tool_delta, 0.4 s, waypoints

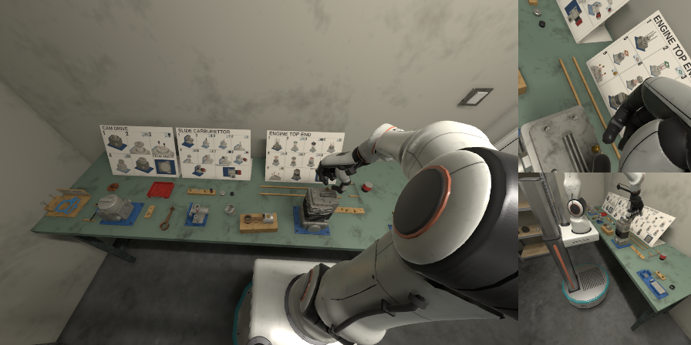R 296 587 422, 12 97 -19, -51 22 83, 7, tips 25 46 154, 25 87 157, 9 62 105, -14 58 94, -31 56 84. Base. Head 3 49. Camera 1634, 0 76 65, 100 0 0

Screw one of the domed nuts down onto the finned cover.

R503503505499503509498t499501500i500499500m500500500r500500500l500500500 B500500500
